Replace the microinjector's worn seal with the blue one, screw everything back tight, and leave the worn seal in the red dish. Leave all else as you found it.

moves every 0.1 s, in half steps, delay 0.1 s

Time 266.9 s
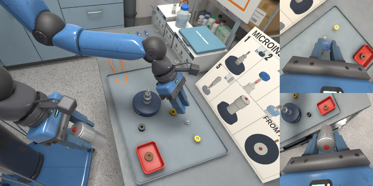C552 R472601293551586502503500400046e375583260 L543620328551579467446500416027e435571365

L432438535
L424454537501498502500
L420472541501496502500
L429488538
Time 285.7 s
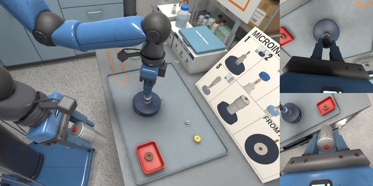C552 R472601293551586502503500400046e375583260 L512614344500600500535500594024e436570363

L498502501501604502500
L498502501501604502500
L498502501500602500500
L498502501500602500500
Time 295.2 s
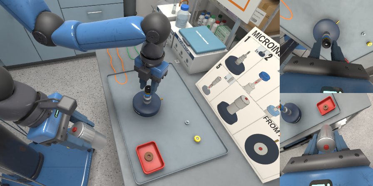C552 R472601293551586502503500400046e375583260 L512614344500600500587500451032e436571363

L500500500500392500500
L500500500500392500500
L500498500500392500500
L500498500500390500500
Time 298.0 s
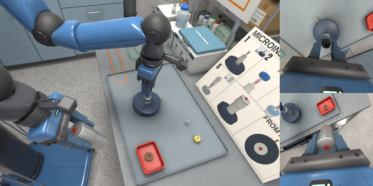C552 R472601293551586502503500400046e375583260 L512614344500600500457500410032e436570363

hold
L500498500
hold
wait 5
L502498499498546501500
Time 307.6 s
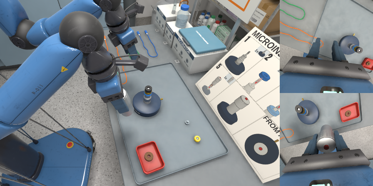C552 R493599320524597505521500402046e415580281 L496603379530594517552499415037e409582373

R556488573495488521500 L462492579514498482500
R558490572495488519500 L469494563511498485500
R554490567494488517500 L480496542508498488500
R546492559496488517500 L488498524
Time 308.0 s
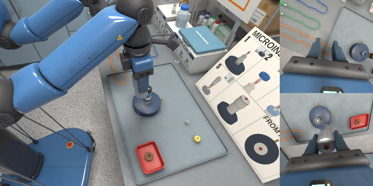C552 R506597336507600502531500405046e435567294 L488601395542587526553500415037e392584375

R532502539497492510500 L495498510503500497500
R515512518500496504500
R504510505 L497498497500500500500
L497498497
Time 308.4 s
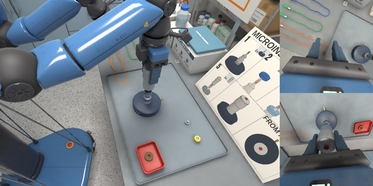C552 R512598344500600500536500407046e446556302 L487601397544585528553500415037e389584375

hold
hold
hold
hold
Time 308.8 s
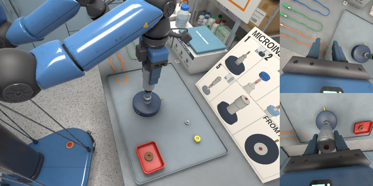C552 R512598344500600500536500407046e446556302 L487601397544586527553500415037e389584375

L500500500
L500500500
hold
hold
R500504500
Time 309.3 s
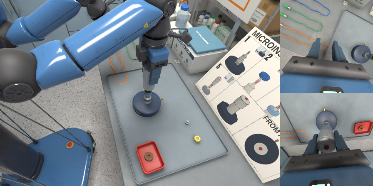C552 R512599344500600500536500407046e446556302 L487601397544586527553500415037e389584375

R500512500
R498518501
R498520501
R498522501
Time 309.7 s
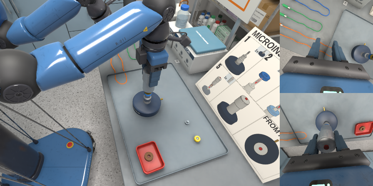C552 R512602344500600500536500407046e445557302 L487601397544586527553500415037e389584375

R499522498
R499522498
R500520500
R498512501
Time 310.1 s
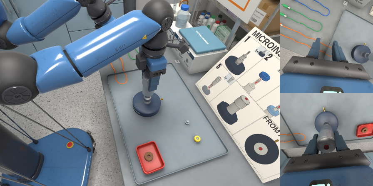C552 R512607344500600500536500407046e445557301 L487601397544586527553500415037e389584375

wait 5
R498496501
hold
hold
R500512500
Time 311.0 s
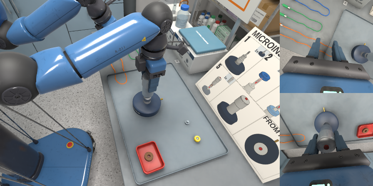C552 R512608344500600500536500407046e444558301 L487601397544586527553500415037e389584375

R500526500
R498530501
R498530501
R498530501
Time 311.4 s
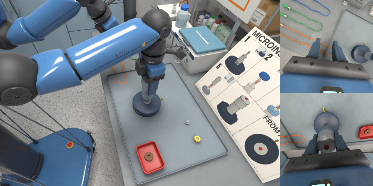C552 R512613344500600500536500407046e444558301 L487601397544586527553500415037e389584375

R498524501
R500512500
hold
R498502501
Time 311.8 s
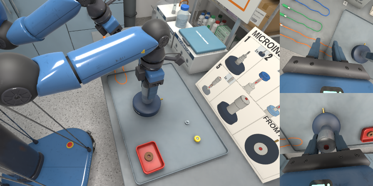C552 R512618344500600500536500407046e444558301 L487601397544586527553500415037e389584375

hold
R498502501500508500500
R498502501500544500500 L500500500
R498502501500582500500
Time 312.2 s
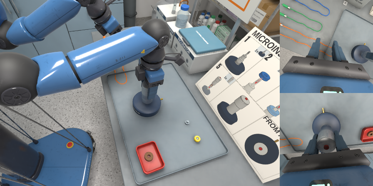C552 R512618344500600500535500406046e444558301 L487601397544586527553500415037e389584375

R498502501500598500500
R498502501500602500500
R498502501500602500500
R498502501500602500500
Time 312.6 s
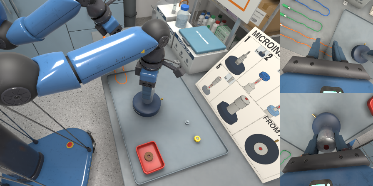C552 R512618344500600500466500406046e444558301 L487601397544586527553500415037e389584375

R498502501500602500500
R498502501500604500500
R498502501500602500500
R498502501500602500500
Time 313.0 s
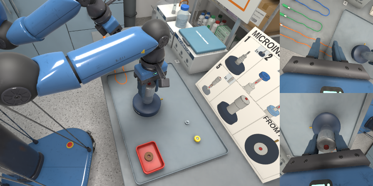C552 R512618344500600500409500458046e444558301 L487601397544586527553500415037e389584375

R498502501500602500500
R498502501500602500500
R498502501500602500500
R498502501500602500500
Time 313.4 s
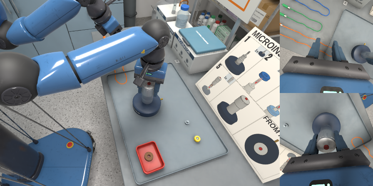C552 R512618344500600500403500525046e444558301 L487601397544586527553500415037e389584375

R498502501500602500500
R498502501500602500500
R498502501500604500500
R498502501500602500500
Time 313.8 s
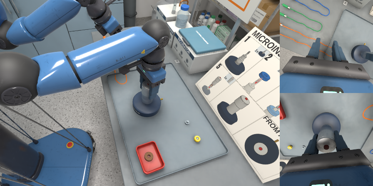C552 R512618344500600500457500590046e444558301 L487601397544586527553500415037e389584375

R498502501500602500500
R498502501500602500500
R498502501500602500500
R498502501500602500500
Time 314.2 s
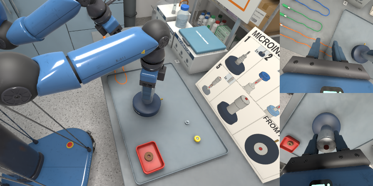C552 R512618344500600500534500594046e444558301 L487601397544586527553500415037e389584375

R498502501500602500500
R498502501500602500500
R498502501500602500500
R498502501500602500500
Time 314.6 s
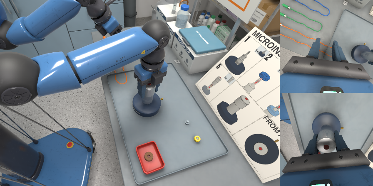C552 R512619344500600500590500543046e444558301 L487601397544586527553500415037e389584375

R498502501500600500500
R498502501500600500500
R498502501500602500500
R498504501500596500510
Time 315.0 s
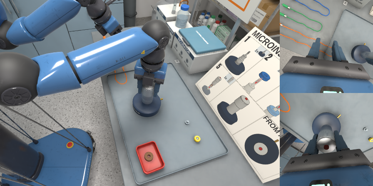C552 R512619344500600500597500477046e444558301 L487601397544586527553500415037e389584375

R498504501500558500509
R498504501500520500500
hold
hold
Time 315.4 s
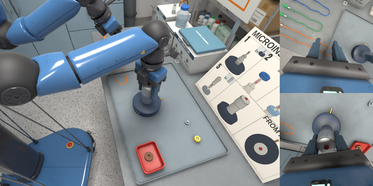C552 R512619344500600500570500429054e444558301 L487601397544586527553500415037e389584375

R500498500
R500498500500492500500
R499498498500452500500
R500498500500412500500
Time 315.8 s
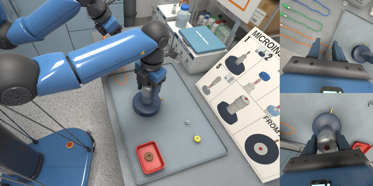C552 R512619344500600500572500430055e444558301 L487601397544586527553500415037e389584375

R500500500500396500500
R500498500500392500500
R500498500500390500500
R500500500500390500500
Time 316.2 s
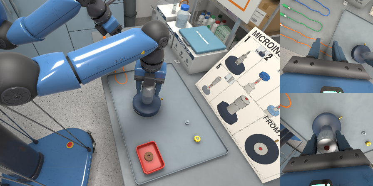C552 R512619344500600500600500497055e444558301 L487601397544586527553500415037e389584375

R500500500500392500500
R499498498500392500500
R500498500500390500500
R500500500500392500500
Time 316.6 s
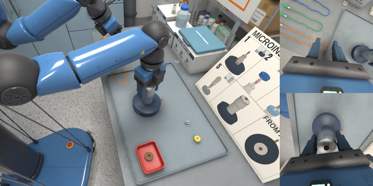C552 R512619344500600500569500573055e444558301 L487601397544586527553500415037e389584375

R498498501500392500500
R498498501500390500500
R500500500500392500500
R500500500500392500500
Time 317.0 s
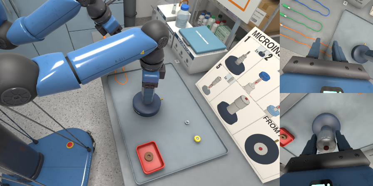C552 R512619344500600500502500600055e444558301 L487601397544586527553500415037e389584375

R500498500500390500500
R500498500500390500500
R500498500500392500500
R499500498498392501500
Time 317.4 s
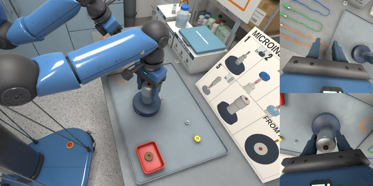C552 R512619344500600500420500560055e444558301 L487601397544586527553500415037e389584375

R499500498500390500500
R500498500500390500500
R500500500500392500500
R500500500500392500500
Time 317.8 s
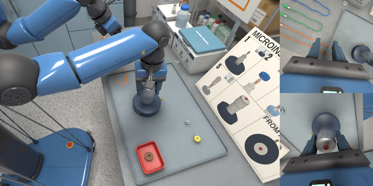C552 R512619344500600500402500481055e444558301 L487601397544586527553500415037e389584375

R500500500500392500500
R498498501500392500500
R498498501500392500500
R500500500500390500500
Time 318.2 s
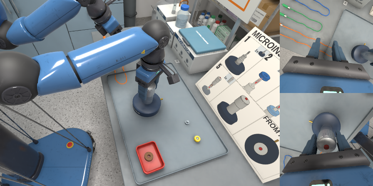C552 R512619344500600500448500415055e444558301 L487601397544586527553500415037e389584375

R500500500502390499500
R500498500502400499500
R499498498500438500500
hold
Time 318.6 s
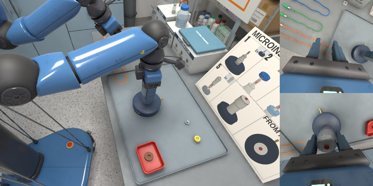C552 R512619344500600500526500404055e444558301 L487601397544586527553500415037e389584375

R500500500
R500500500500500500500
hold
R500498500500500500460
R500500500500500500460
R500500500500500500460
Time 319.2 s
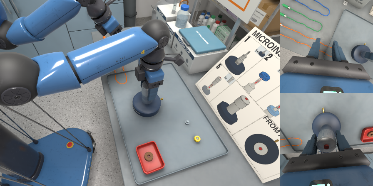C552 R512619344500600500536500407055e444558301 L487601397544586527553500415037e389584375

hold
hold
R498498501500500500460
R498498501500500500490
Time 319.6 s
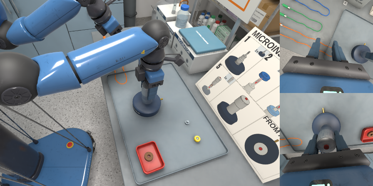C552 R512619344500600500535500407047e444558301 L487601397544586527553500415037e389584375

R498498501500500500490
R498498501500500500490
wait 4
R498500501500546500500
R498500501500594500500
R498500501500608500500
R498500501500608500500
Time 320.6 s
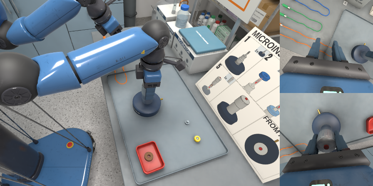C552 R512619344500600500511500401047e444558301 L487601397544586527553500415037e389584375

R498500501500608500500
R498500501500608500500
R498500501500610500500
R498500501500610500500
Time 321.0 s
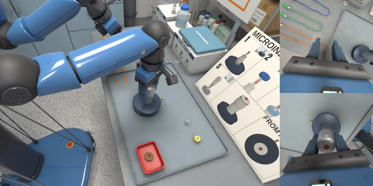C552 R512619344500600500434500425047e444558301 L487601397544586527553500415037e389584375

R497500499500610500500
R497500499500608500500
R497500499500608500500
R497500499500610500500
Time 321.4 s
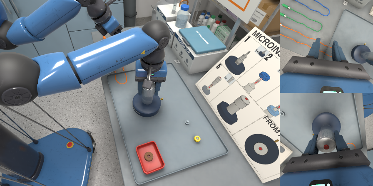C552 R512619344500600500400500509047e444558301 L487601397544586527553500415037e389584375

R497500499500610500500
R497500499500608500500
R497500499500608500500
R497500499500608500500
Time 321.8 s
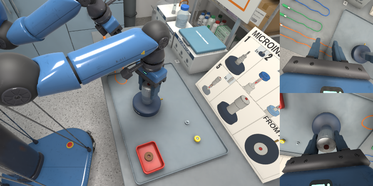C552 R512619344500600500440500580047e444558301 L487601397544586527553500415037e389584375

R496500501500610500500
R496500501500610500500
R496500501500608500500
R496500501500608500500
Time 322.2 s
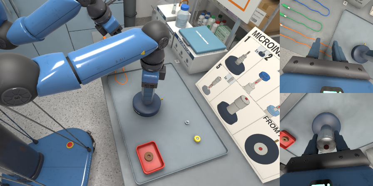C552 R512619344500600500520500598047e444558301 L487601397544586527553500415037e389584375

R496500501500608500500
R496500501500610500500
R498500501500610500500
R498500501500608500500
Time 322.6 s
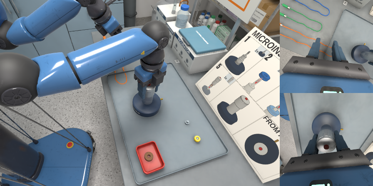C552 R512619344500600500580500560047e444558301 L487601397544586527553500415037e389584375

R498500501500608500500
R498500501500610500500
R498500501500608500500
R498500501500600500510
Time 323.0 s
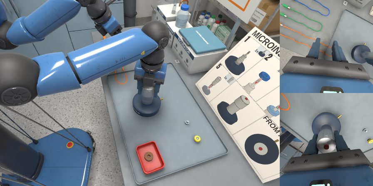C552 R512619344500600500598500480047e444558301 L487601397544586527553500415037e389584375

R498500501500562500508
R498500501500522500500
hold
hold
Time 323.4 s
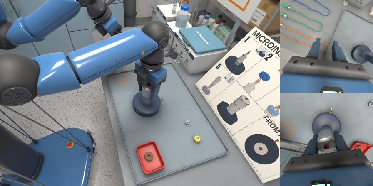C552 R512619344500600500571500429047e444558301 L487601397544586527553500415037e389584375

R500498500
R500498500500492500500
R500498500502454499500
R500500500502412499500
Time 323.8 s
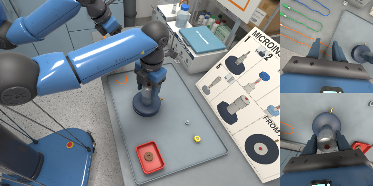C552 R512619344500600500571500430055e444558301 L487601397544586527553500415037e389584375

R500500500500394500500
R500498500500392500500
R500498500500392500500
R500500500500392500500
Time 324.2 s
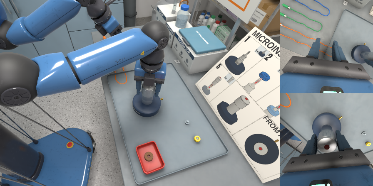C552 R512619344500600500600500498055e444558301 L487601397544586527553500415037e389584375

R500500500500392500500
R500500500500390500500
R500500500500390500500
R500498500500392500500
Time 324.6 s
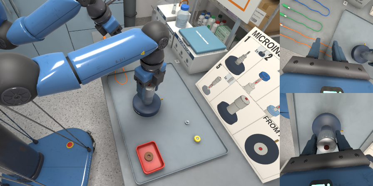C552 R512619344500600500576500565055e444558301 L487601397544586527553500415037e389584375

R499498498500392500500
R499500498500392500500
R500500500500390500500
R500500500500390500500
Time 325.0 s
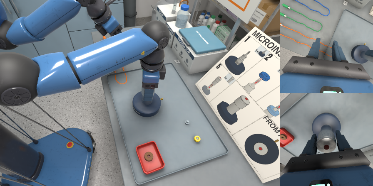C552 R512619344500600500492500600055e444558301 L487601397544586527553500415037e389584375

R498500501500392500500
R498500501500392500500
R500498500500392500500
R500498500500390500500
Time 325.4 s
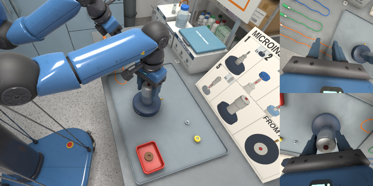C552 R512619344500600500421500561055e444558301 L487601397544586527553500415037e389584375

R500500500500390500500
R500500500500392500500
R499500498500392500500
R499500498500392500500
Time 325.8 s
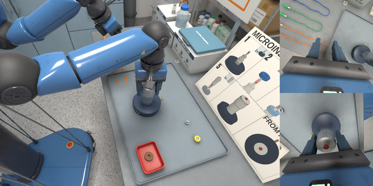C552 R512619344500600500402500481055e444557301 L487601397544586527553500415037e389584375

R500500500500392500500
R500498500500392500500
R498498501500390500500
R498500501502390499500
